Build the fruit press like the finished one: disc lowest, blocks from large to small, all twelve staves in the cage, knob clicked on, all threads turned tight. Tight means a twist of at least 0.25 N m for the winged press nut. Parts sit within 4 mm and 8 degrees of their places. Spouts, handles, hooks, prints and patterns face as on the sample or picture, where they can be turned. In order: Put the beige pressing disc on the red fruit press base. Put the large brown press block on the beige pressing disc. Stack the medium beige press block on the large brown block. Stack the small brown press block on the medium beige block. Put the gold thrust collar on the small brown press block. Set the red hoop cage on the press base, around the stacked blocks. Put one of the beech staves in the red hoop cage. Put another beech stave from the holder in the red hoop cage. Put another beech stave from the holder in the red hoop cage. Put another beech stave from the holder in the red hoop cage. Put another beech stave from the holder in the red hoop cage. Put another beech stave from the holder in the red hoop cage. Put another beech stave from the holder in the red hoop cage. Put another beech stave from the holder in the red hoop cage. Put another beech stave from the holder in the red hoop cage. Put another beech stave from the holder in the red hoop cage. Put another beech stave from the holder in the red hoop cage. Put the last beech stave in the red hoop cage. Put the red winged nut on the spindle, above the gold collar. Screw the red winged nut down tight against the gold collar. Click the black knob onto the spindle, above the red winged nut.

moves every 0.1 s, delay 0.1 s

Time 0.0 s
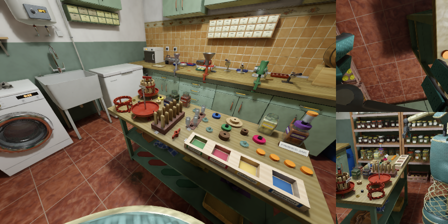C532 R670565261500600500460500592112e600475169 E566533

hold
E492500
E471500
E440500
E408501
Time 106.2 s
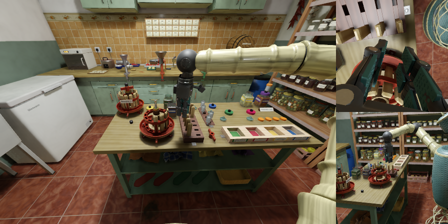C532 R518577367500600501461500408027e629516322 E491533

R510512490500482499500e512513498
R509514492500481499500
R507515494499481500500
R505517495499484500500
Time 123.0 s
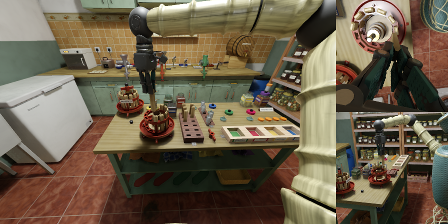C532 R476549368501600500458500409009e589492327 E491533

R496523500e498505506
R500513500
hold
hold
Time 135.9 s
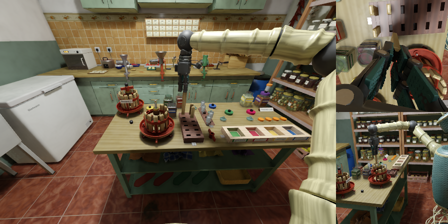C532 R520558403500600500464500407009e614509328 E491533

R475480492500518500500
R470486491500518500500e477484499
R467491490500518500500e476485501
R465494490500517500500e475485500
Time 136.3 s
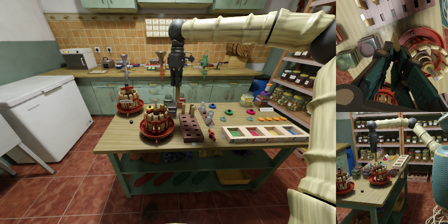C532 R508550399500600500440500420009e605501327 E491533

R465495490500518500500e474485500
R466497490500518500500e474486499
R466497490500518501500e474486498
R466496489500518501500e473486497
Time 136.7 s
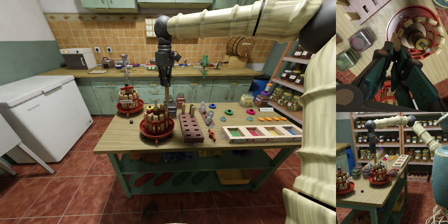C532 R493549395500600500421500439009e594494327 E491533

R466496488500518500500e473486497
R466497487501518500500e473486496
R467497486500518500500e474487494
R470498484500518501500e475487492
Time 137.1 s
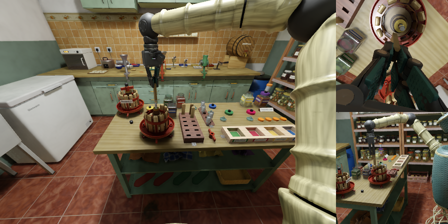C532 R479548390500600500407500463009e582488326 E491533

R472501483500518501500e478487491
R479513486500518500500e483491494
R486524491500516500500e488495498
R493526495500511501500e494500501
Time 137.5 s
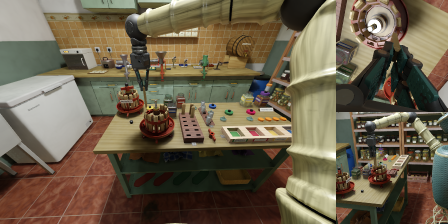C532 R468551384500600500401500489009e572483323 E491533

R499521499500505501500e499502503
R501512500e500502502
R500504500500500500500e500501501
Re500501501
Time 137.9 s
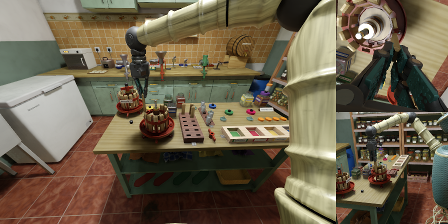C532 R467559383499600500400499496009e570483323 E491533

hold
R500500500
R500505500
R500511499
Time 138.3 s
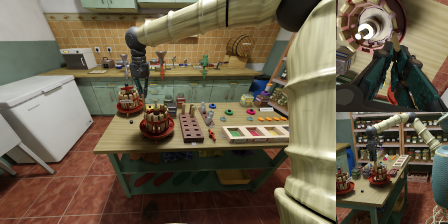C532 R467559383499600500400499496009e570483324 E491533

R500516499501500499500
R500519499
R499526500500500500500e499507508
R500534500e500510511
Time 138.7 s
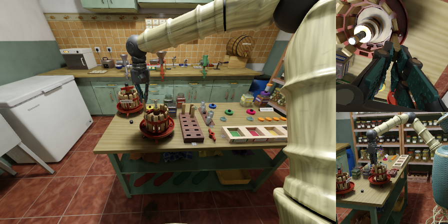C532 R467566383500600501400500497009e569484324 E491533

R500534501e499509510
R500526500e498507508
R500519499e499505506
R500515500e499504504
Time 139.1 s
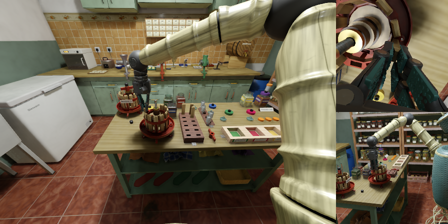C532 R467579383500600501400500497009e569487329 E491533

R500509499
R499502499
hold
hold
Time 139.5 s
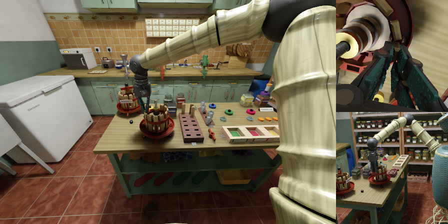C532 R467582383500600501400500496009e568488330 E491533

R500500500500500500515
hold
hold
hold
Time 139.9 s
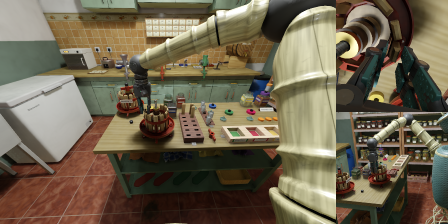C532 R467582383500600501400500496024e568488330 E491533

R500498500
R499491500500501500500
R500481500500503500500
R503473504500509500500e503491491
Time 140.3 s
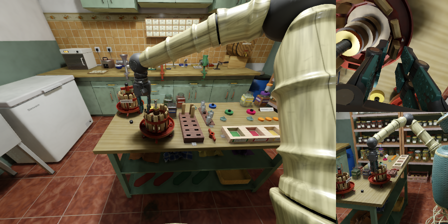C532 R467580383500600501400500498024e568488329 E491533

R508471511500515500500e503491490
R515480520500517500500e503494493
R521492525500518500500e505498497
R526501525500518500500e508500499
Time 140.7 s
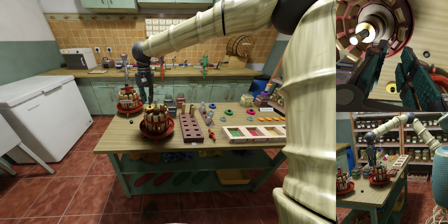C532 R472570389500600501402500519024e569484325 E491533

R529503522500518500500e511500497
R532503515500518500500e514499494
R535503510501518500500e517497491
R538504507501519499500e519495489
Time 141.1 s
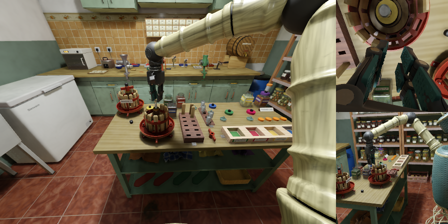C532 R485571398500600500411500546024e574484324 E491533

R538504505500518499503
R537504504500518500500
R537503504500518500500e518496488
R537503504500518500500e518497489
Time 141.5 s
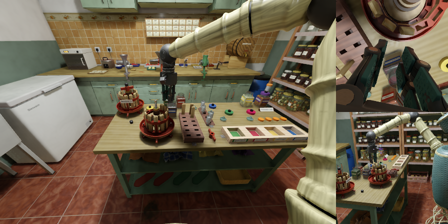C532 R501573400500600501427499568027e583482319 E491533

R537503504500518500500e516497488
R537504504500518499500e515497488
R537503504500518499500e514497489
R537503504500519500500e514497489
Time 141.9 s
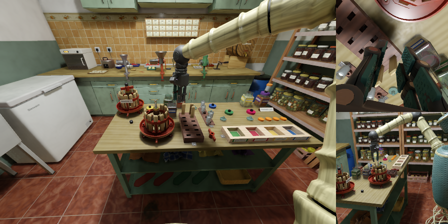C532 R518575402500600501448500586027e590481314 E491533

R537503504500519500500e513497489
R537505504500518499500e512498490
R535508504500518499500e511499492
R530516504500518500500
